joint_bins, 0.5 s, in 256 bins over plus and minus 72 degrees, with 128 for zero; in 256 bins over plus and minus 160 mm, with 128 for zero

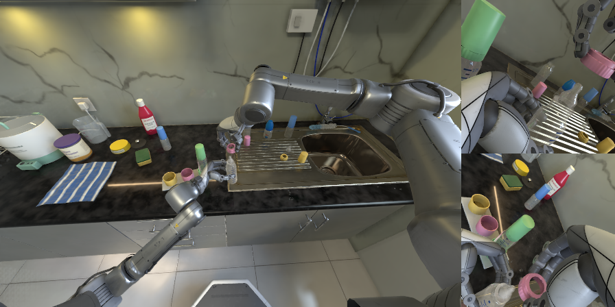R joints 84 48 -67 108 -110 68 -150, 565 -17 1080, 8 -15 -99, 67 74 -6, 30, tips 15 27 134, 26 73 135, 7 72 135, -11 47 60. L joints 8 22 -41 121 2 -36 99, 550 -15 956, 19 -93 -31, -98 -20 0, 33, tips 15 -26 133, 25 -75 135, 7 -77 134, -11 -75 131. Torso joints 765. Camera 137 -2 1467, 71 -2 -70, -3 -100 0

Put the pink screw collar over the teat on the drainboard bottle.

125 125 125 131 122 126 131 36 128 128 128 128 128 128 128 128 128 128 128 128 128 128 128 128 128 128 128 45 128 128 128 128 128 128 128 128 128 128 128 128 128
